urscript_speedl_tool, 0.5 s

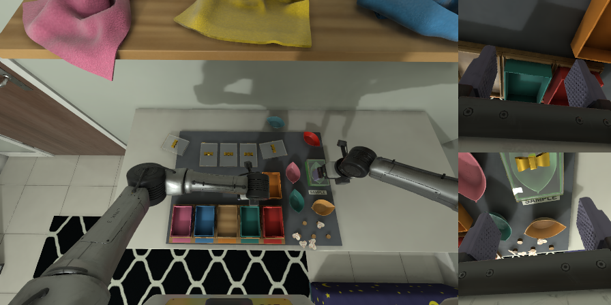R 394 691 171, 0 100 0, 100 0 0, 94. L 88 730 101, -1 100 -1, 100 1 -1, 84. Base. Head 0 69. Camera 822, 0 93 36, 100 0 0

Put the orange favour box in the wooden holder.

speedl(in_tool([0.000, 0.000, 0.000, 0.00, 0.00, 0.00]), a=5) # right
rq_move(0) # right
speedl(in_tool([0.091, 0.170, 0.040, 0.00, 0.00, 0.00]), a=5) # left
rq_move(28) # left
set_base([0.000, 0.000, 0.000])
set_head([0.00, 0.00])
